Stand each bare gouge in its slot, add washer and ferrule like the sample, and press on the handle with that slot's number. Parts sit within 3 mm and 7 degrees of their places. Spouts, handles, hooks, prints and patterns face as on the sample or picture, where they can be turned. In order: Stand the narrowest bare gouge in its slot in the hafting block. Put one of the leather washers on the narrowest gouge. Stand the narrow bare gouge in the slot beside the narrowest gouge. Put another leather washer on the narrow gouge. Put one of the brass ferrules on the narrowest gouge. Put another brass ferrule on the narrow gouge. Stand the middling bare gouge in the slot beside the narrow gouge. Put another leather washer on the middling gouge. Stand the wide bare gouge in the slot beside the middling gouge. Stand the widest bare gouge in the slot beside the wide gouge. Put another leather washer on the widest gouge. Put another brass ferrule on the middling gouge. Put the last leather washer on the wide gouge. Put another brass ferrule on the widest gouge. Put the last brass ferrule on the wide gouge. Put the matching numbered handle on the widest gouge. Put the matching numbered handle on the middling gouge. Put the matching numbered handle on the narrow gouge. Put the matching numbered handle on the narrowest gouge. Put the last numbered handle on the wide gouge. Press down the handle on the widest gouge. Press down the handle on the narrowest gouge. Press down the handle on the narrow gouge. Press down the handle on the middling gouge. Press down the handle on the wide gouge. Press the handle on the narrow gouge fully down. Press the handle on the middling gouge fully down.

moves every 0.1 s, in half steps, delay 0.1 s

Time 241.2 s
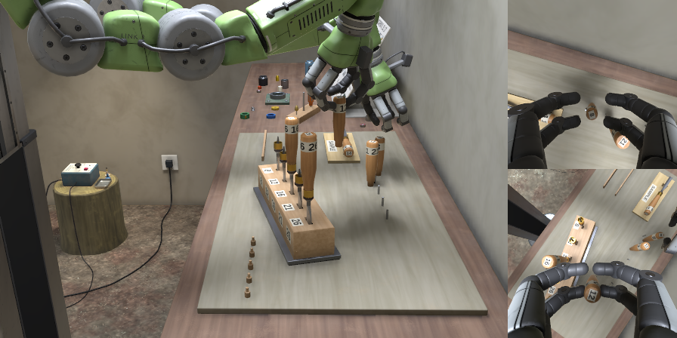C522 R530579510482594528584500554004t518488628i518508626m482517630r482483630e471542472 L568606559534594507521500402031t518524630i518477631m482476630r482524630e469550554

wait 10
R484498505 L496508500
R471498512 L496518500
R449498523 L496526498
R436498530 L498528498
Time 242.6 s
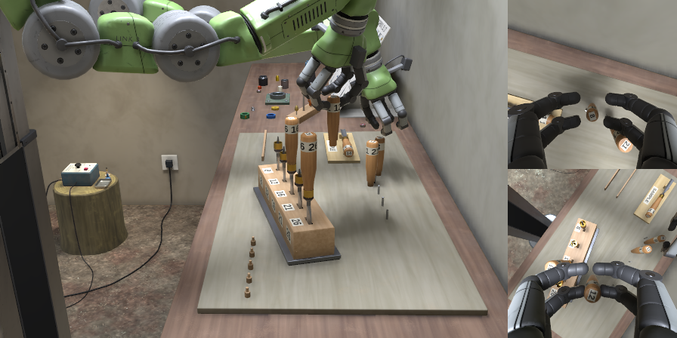C522 R525579513482594528584500554004t518488628i518508626m482517630r482483630e466543472 L568609559533594507521500402031t518524630i518477631m482476630r482524630e469551554

R424500537 L496528498
R426500536 L496522498
R430504532500502502500e452508503 L498520498e502506500
R442506527e458506500 L500516498t500498500i500503500m500503500r500497500e506504500
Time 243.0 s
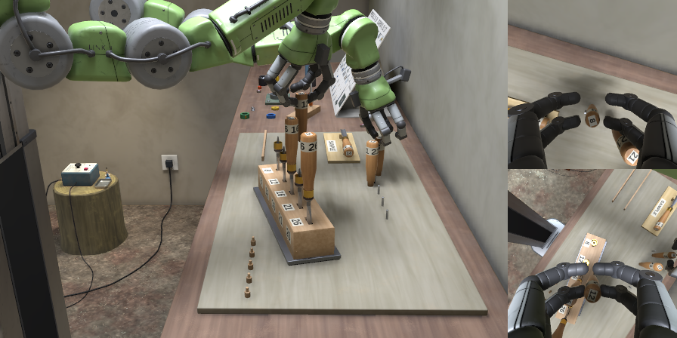C522 R511579521482594528584500554004t518488628i518508626m482517630r482483630e455546473 L568615559534594507521500402031t518524630i518477631m482476630r482524630e469553554

R461512518e474506500 L498510498t500492500i500508500m500508500r500492500e504502500
R482514507e490506499 L498504498t500489500i500512500m500512500r500488500
R494514500e498504498 Lt500490500m500511500r500489500
R498514498e500504498 Lt500493500i500505500m500500499r500501500
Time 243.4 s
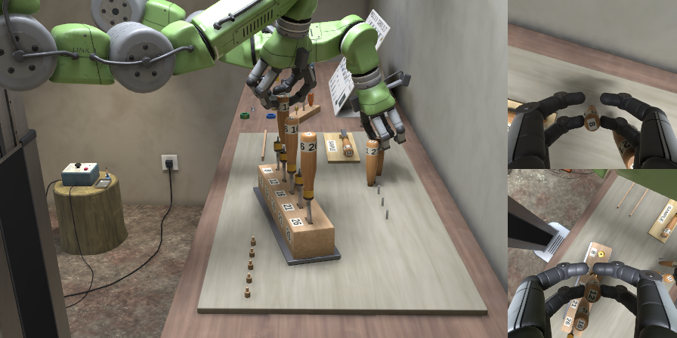C522 R506582523482594528585500553004t518488628i518508626m482517630r482483630e451547473 L568616559534594507521500402011t518514630i518486631m482484632r482516632e469553554

R498514498e502506498 Lt500505500i500501499m500502498r500498498
R498512498e502506498 Lt500505499i500502498m500506497r500494497
Re502504498 Lt500503498i500506496m500510496r500490496
L498498500t500498498i500507496m500511495r500489495
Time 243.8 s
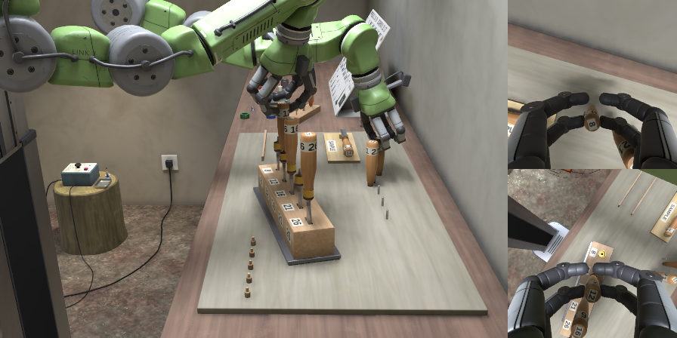C522 R506584523481594528585501553004t518488628i518508626m482517630r482483630e451548473 L568616559534594507521500402012t518517630i518489629m482484631r482517631e469554554

Lt500497498
Li500502499
hold
hold
L498492498
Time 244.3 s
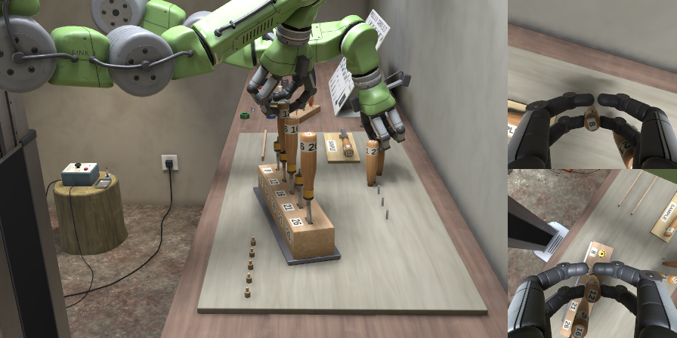C522 R506584523481594528585500553004t518488628i518508626m482517630r482483630e451548473 L568616559534594507521500402003t518514628i518494626m482484631r482516631e469554554

L498484498
L498476498
L496474498
L496476498
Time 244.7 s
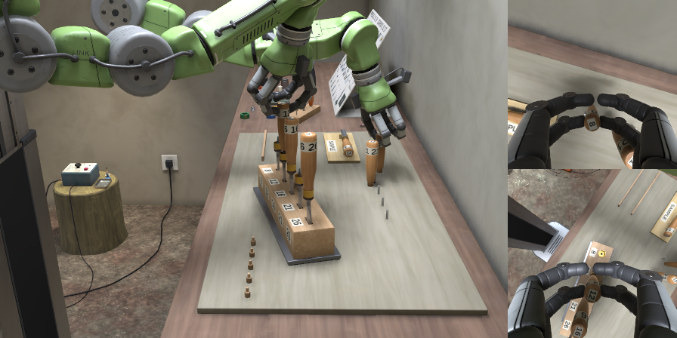C522 R506584523481594528585500553004t518488628i518508626m482517630r482483630e451548473 L568613559534594507521500402003t518513627i518494626m482484631r482516631e469553554

L498480500
L498488500
hold
L498496498
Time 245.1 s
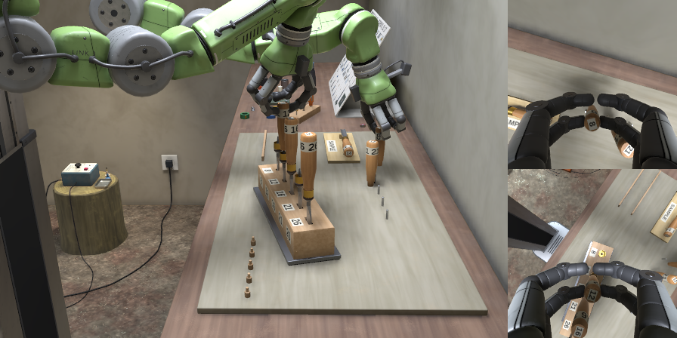C522 R506584523481594528585500553004t518488628i518508626m482517630r482483630e451548473 L568610559534594507521500402003t518513627i518494626m482484631r482516631e469552554

hold
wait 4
L496498498
hold
hold
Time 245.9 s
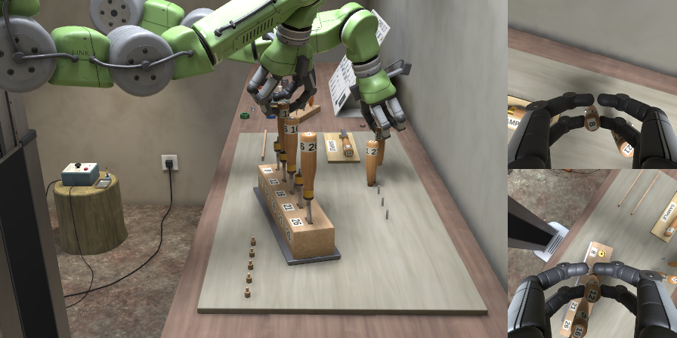C522 R506584523481594528585500553004t518488628i518508626m482517630r482483630e451548473 L567610559534594507521500402003t518513627i518494626m482484631r482516631e469553554

L498496498
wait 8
R498506498 Le504508500
R498514498
R498518498
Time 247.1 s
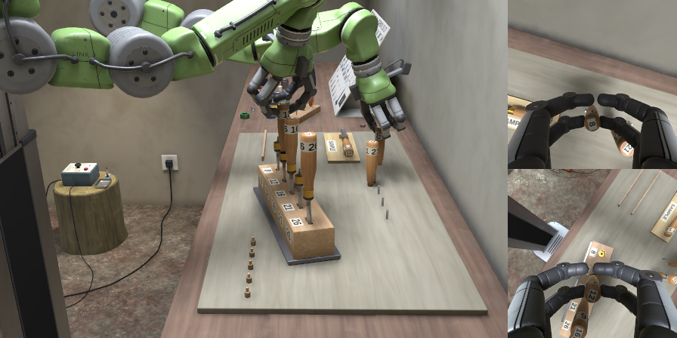C522 R506585523481594528585500553004t518488628i518508626m482517630r482483630e451549473 L567610559534594507521500402003t518513627i518494626m482484631r482516631e469553554

R498514498
hold
hold
Rt500497501i500504502m500495498r500505498
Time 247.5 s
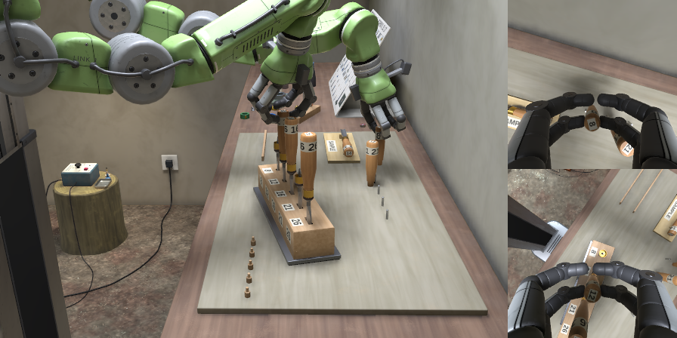C522 R506588523481594528585501553004t518488628i518508626m482517630r482483630e451551473 L568610559534594507521500402003t518513627i518494626m482484631r482516631e469554554

Rt500492503i500510504m500502500r500498500
R498496498t500489503i500515504m500507501r500493501
Rt500491502m500507500
Rm500506500r500494500
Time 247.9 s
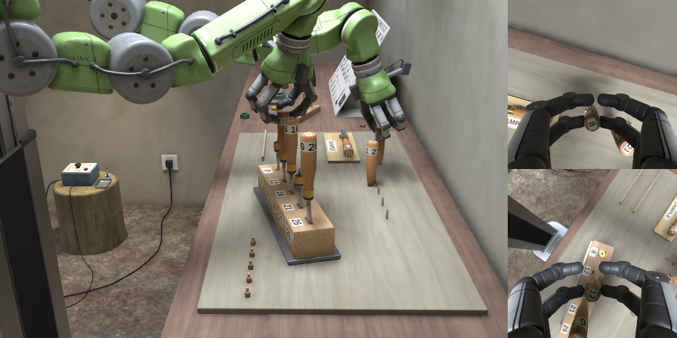C522 R506588523481594528585500553027t518478631i518521630m482522631r482478631e451551473 L568610559534594507521500402003t518513627i518494626m482484631r482516631e469554554

R498496498m500503500r500497500
R498486498m500501500r500499500
R498474498
R496468498
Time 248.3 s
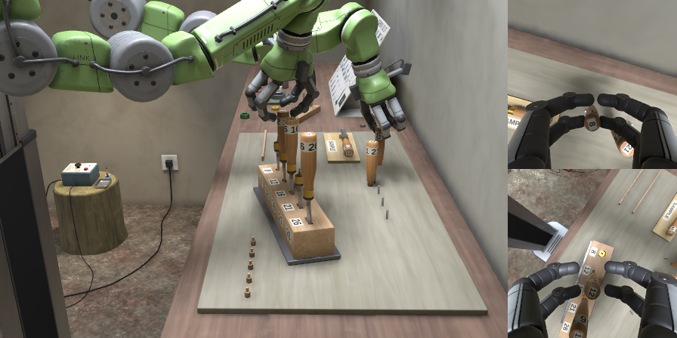C522 R506585523482594529585500553032t518476631i518524630m482524630r482476631e451550473 L568610559534594507521500402003t518513627i518494626m482484631r482516631e469554554

R496470498
R496480500
R498492498
hold
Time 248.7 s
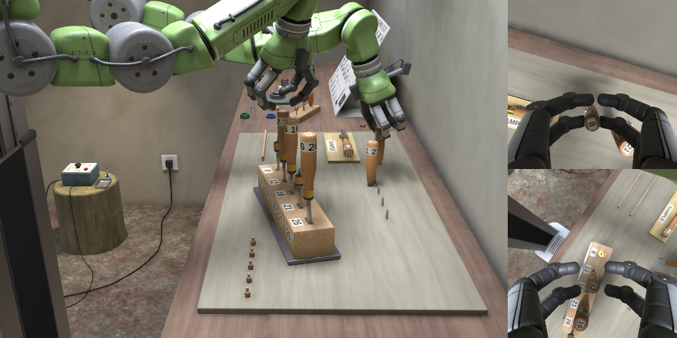C522 R506581523482594528585500553032t518476631i518524630m482524630r482476631e451547473 L567610559534594507521500402003t518513627i518494626m482484631r482516631e469554554

hold
hold
hold
R498500500
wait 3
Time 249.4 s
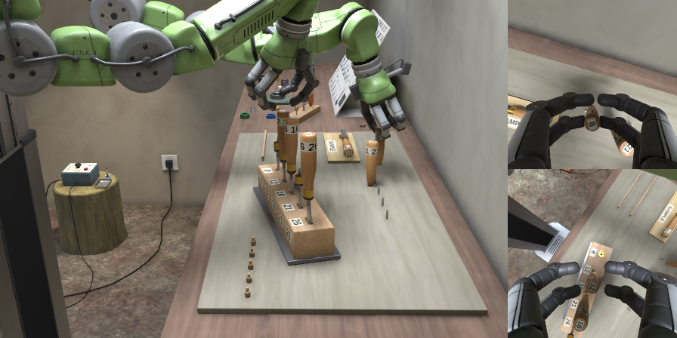C522 R506581523481594528585500553032t518476631i518524630m482524630r482476631e451547473 L568610559534594507521500402003t518513627i518494626m482484631r482516631e469554554

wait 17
R504492498e506488500 Le504500500
R514486497e512478501 Le504502500
R538488496e532474506
R562498492e552476507 L496498498
R583504481e566476504 L490492497
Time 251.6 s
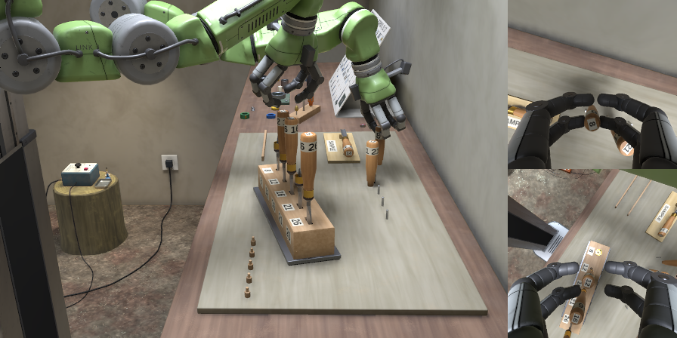C522 R510580523481594529585501553032t518476631i518524630m482524630r482476631e454543474 L567610559534594507521500402003t518513627i518494626m482484631r482516631e469554554

R592510467e570474498 L477482491500498500500
R589514451e565476488 L457462485500496500500
R580514437e559478480 L437446480500492500500e478500495
R568516424 L422434477500490500500
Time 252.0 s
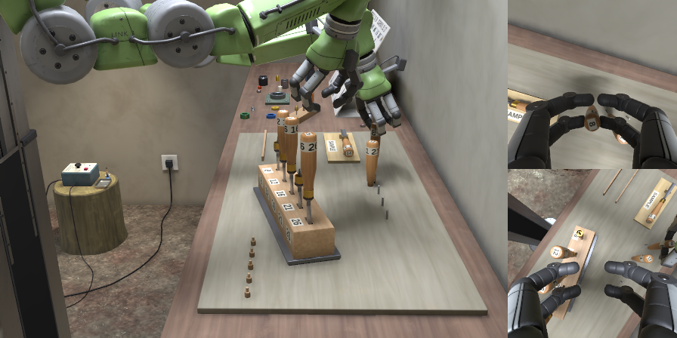C522 R530582516480594528584501554032t518476631i518524630m482524630r482476631e471537473 L562605557534594507522499403003t518513627i518494626m482484631r482516631e462556552

R557518414 L416430473500488500500
R541516411 L414428473500486502500
R529514416 L416430475500486502500
R516512437 L422436475500488502500
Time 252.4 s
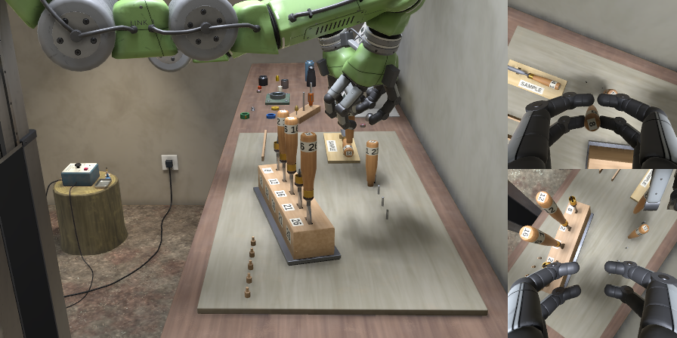C522 R541586499481594529584501554032t518476631i518524630m482524630r482476631e478534466 L545591552534594510531499405003t518513627i518494626m482484631r482516631e449556550

R508506459500500498500 L429442478500490502500
R499502482 L447456483500492502500
L465472490
L484486497
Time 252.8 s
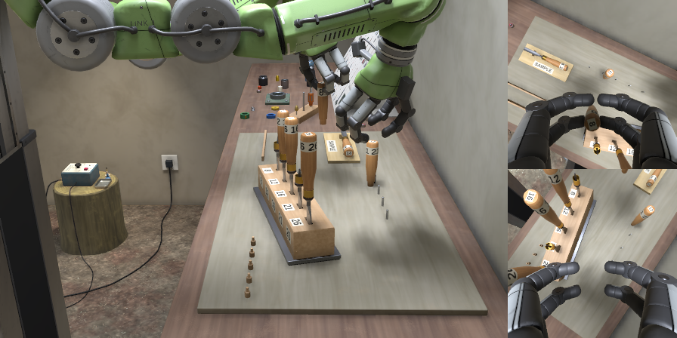C522 R543587492482594529584500554032t518476631i518524630m482524630r482476631e478534463 L533580548533594512537499407003t518513627i518494626m482484631r482516631e442554550

hold
L498498500
hold
hold
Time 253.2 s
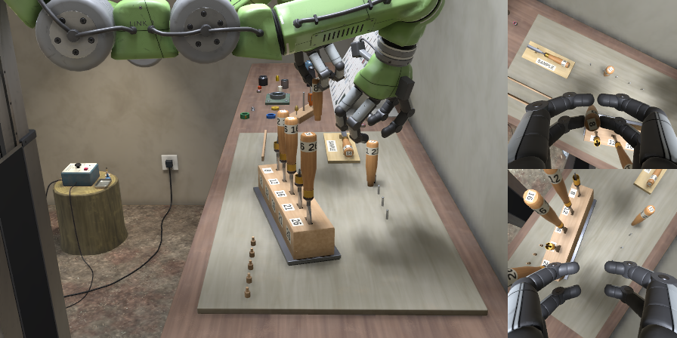C522 R543587492482594529585500553032t518476631i518524630m482524630r482476631e478535463 L532579548532594512537499407003t518513627i518494626m482484631r482516631e442553550

hold
hold
hold
hold
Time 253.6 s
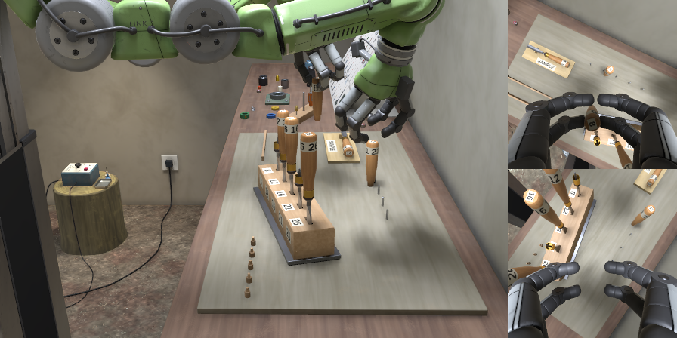C522 R543587492482594529585500553032t518476631i518524630m482524630r482476631e478535463 L531579548532594512537499407003t518513627i518494626m482484631r482516631e442553550

hold
hold
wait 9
L488498493
L475498485
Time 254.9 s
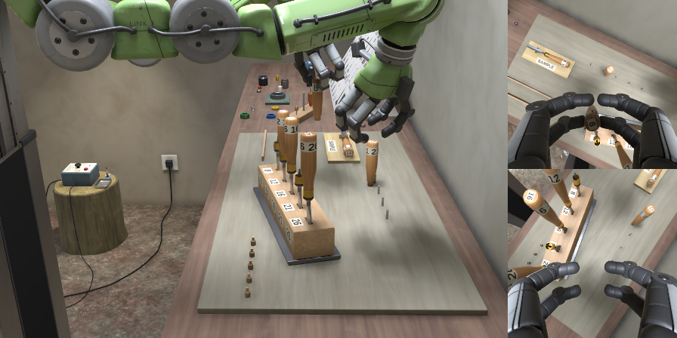C522 R543587492482594529585500553032t518476631i518524630m482524630r482476631e478535463 L531579548532594512537499407003t518513627i518494626m482484631r482516631e441554550

L454500473
L440500463
L432500460
L432502460
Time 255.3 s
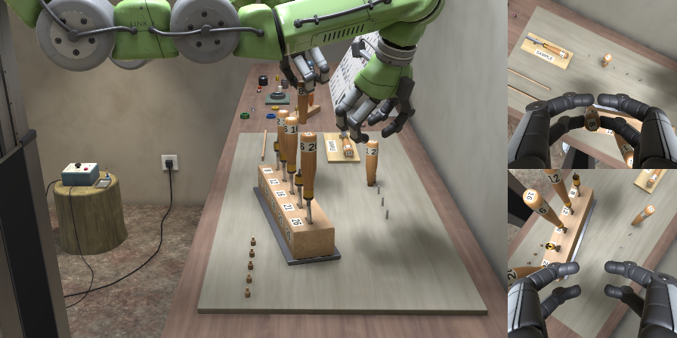C522 R543587492482594529585500553032t518476631i518524630m482524630r482476631e478535463 L520579541533594512537499407003t518513627i518494626m482484631r482516631e432555549

L440506463
L452510471
L471512484
L488514493
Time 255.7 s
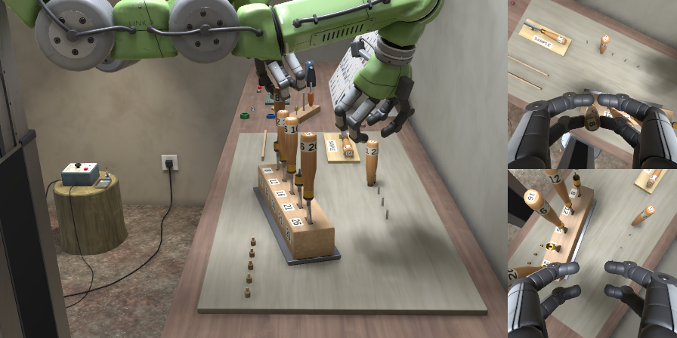C522 R543587492482594529585500553032t518476631i518524630m482524630r482476631e478534463 L510581535533594512537499407003t518513627i518494626m482484631r482516631e425556550

L496514498
L498514498
L496512500
L496510500
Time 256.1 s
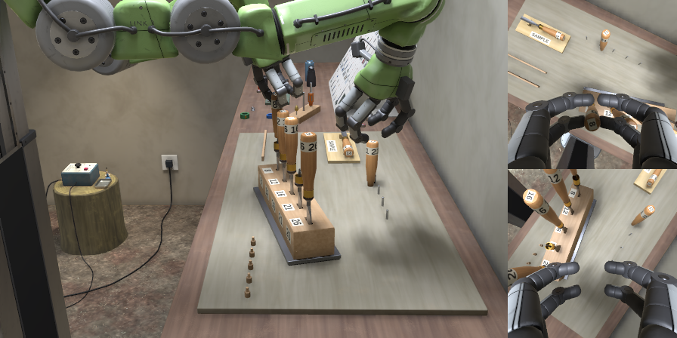C522 R543587492482594529585500553032t518476631i518524630m482524630r482476631e478535463 L510584535532594512537499407003t518513627i518494626m482484631r482516631e424558551

L498504500
hold
hold
hold
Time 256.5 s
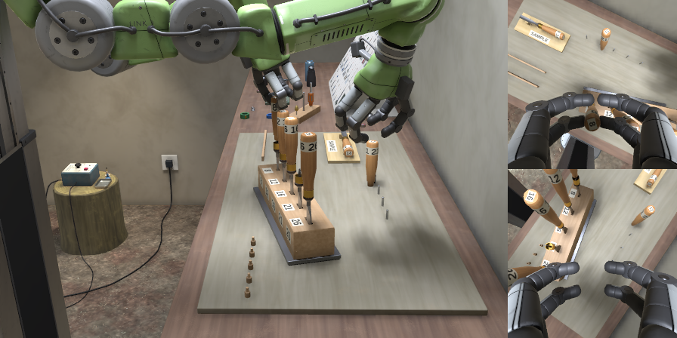C522 R543587492482594529585500553032t518476631i518524630m482524630r482476631e478535463 L510585535532594512537499407003t518513627i518494626m482484631r482516631e424558551

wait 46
L496500500502494500500
L496500500502486500500
L496498502500474500500
L496498504500464500500
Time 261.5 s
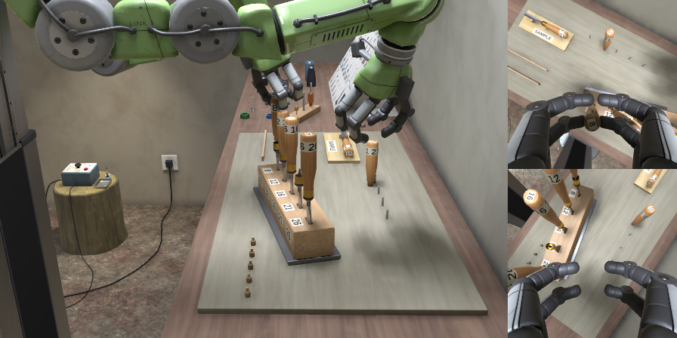C522 R543587492482594529585500553032t518476631i518524630m482524630r482476631e478535463 L510585535531594516546500411003t518513627i518494626m482484631r482516631e425558550

L496500504500458500500
L494506502500454500500
L494510504500452500500
L492514504500452500500
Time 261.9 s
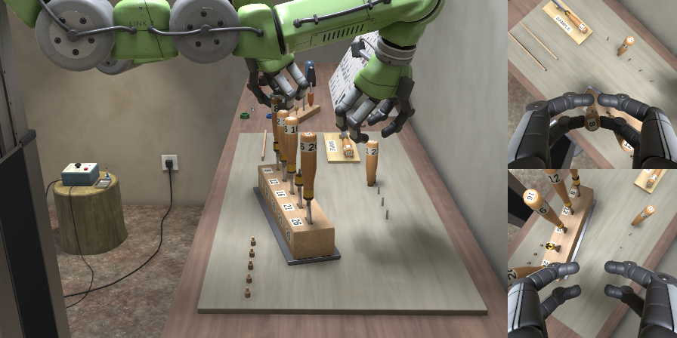C522 R543587492482594529585500553032t518476631i518524630m482524630r482476631e478535463 L509586537524594525572500430003t518513627i518494626m482484631r482516631e428557549

L492512502500454500500
L492510502500454500500
L492504502500452498500
L492500502500452500500
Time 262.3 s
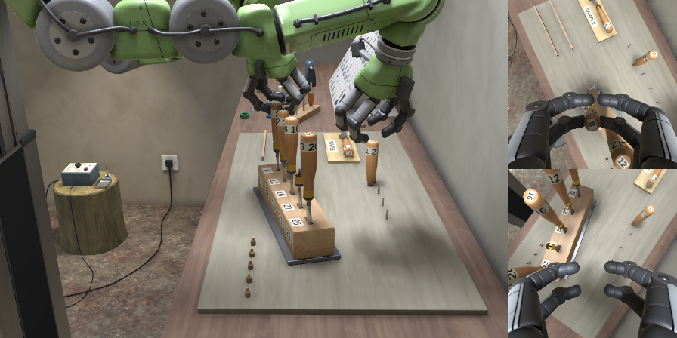C522 R543587492482594529585500553032t518476631i518524630m482524630r482476631e478535463 L508589537515594531591500458003t518513627i518494626m482484631r482516631e432556547

L492498502500456500500
L492498500500460500500
L494500500500470500500
L496498500500480500500
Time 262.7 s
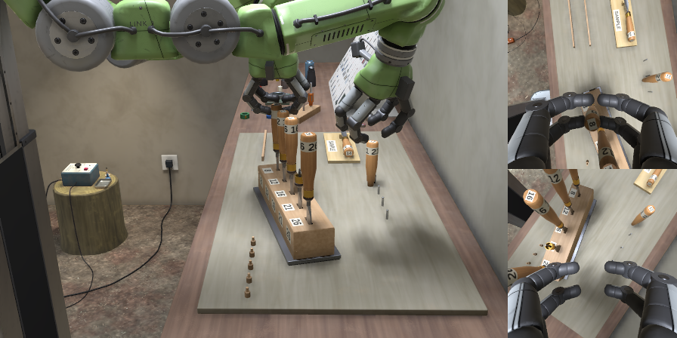C522 R543587492482594529585500553032t518476631i518524630m482524630r482476631e478535463 L507589538506594534599500484003t518513627i518494626m482484631r482516631e434553546

hold
hold
hold
hold
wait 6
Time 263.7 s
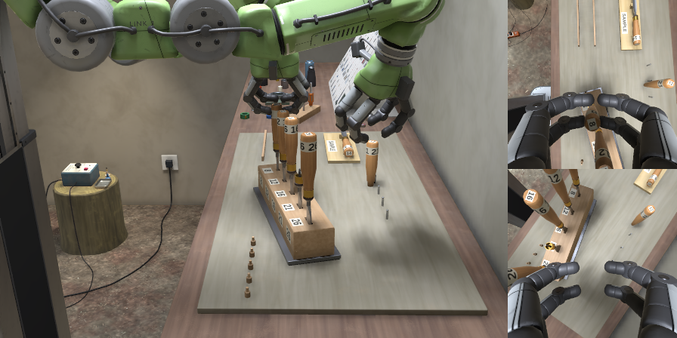C522 R543587492482594529585500553032t518476631i518524630m482524630r482476631e478535463 L506589538504594534599500489003t518513627i518494626m482484631r482516631e436552545

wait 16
Lt500503502i500496502m500506497r500494497
Lt500507503i500488504m500498499r500501499
Lt500509503i500483504m500493500r500507500
Lt500507502m500492500r500507500
L498496500r500507500
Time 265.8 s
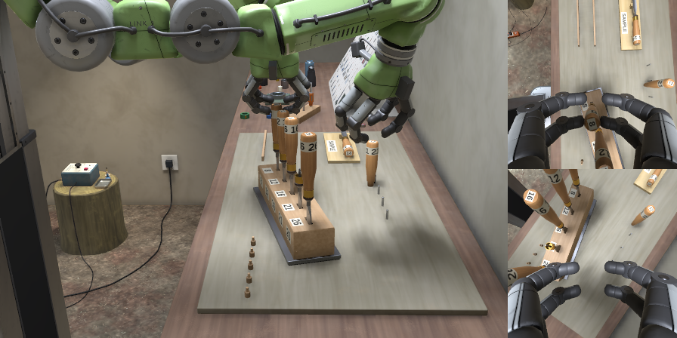C522 R543587492482594529585500553032t518476631i518524630m482524630r482476631e478535463 L506589538504594534599500489025t518522631i518480630m482479630r482521630e436552545

L498496500500506500500t500502500m500497500r500503500
L498496500500512500500
L498494500500520500500i500499500
L500490500500524500500
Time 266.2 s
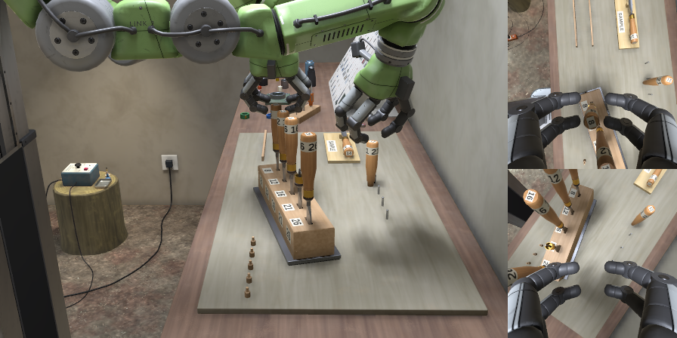C522 R543587492482594529585500553032t518476631i518524630m482524630r482476631e478535463 L507588538507594534598500482031t518524631i518477631m482476630r482524630e435552546

L500488500500526500500
L502488500500526500500
L502488498500526500500
L500486498500526500500
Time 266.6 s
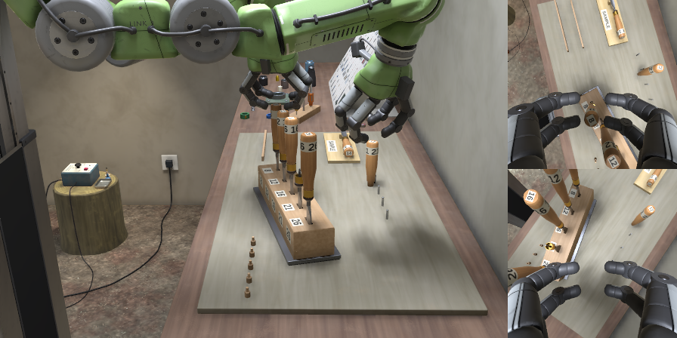C522 R543587492482594529585500553032t518476631i518524630m482524630r482476631e478535463 L507586538512594532593500463031t518524631i518476631m482476630r482524630e433553546

L500484498500526498500
L500486500500526500500
L500488500502522500500
L500488498500516500500
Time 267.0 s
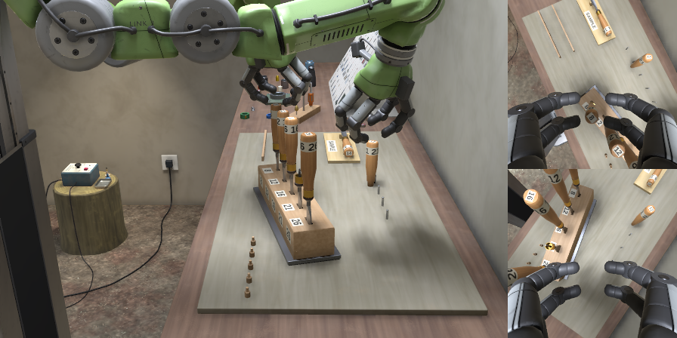C522 R543587492482594529585500553032t518476631i518524630m482524630r482476631e478535463 L508583537518594529586500449031t518524631i518476631m482476630r482524630e431553547

L498494498500508500500
L498498500
hold
hold
hold
